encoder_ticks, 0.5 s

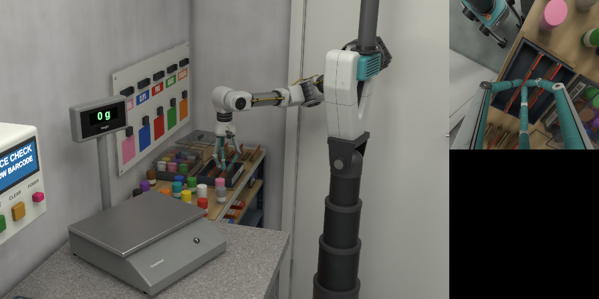R joints 54 29 -74 105 58 -97 54, 520 -66 53, 0 -3 -100, 96 29 -1, 2, tips 0 -10 199, 5 4 199, -6 4 199. Torso joints 503. Base. Camera -602 1605 878, 52 -78 -35, -83 -56 0
2657,2374,1208,3244,2707,950,2659,2,0,-10,199,5,4,199,-6,4,199,503,0,0,2048

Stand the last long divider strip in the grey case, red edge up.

2666,2378,1218,3257,2720,934,2662,18,0,-16,199,12,8,199,-13,8,199,503,0,0,2048
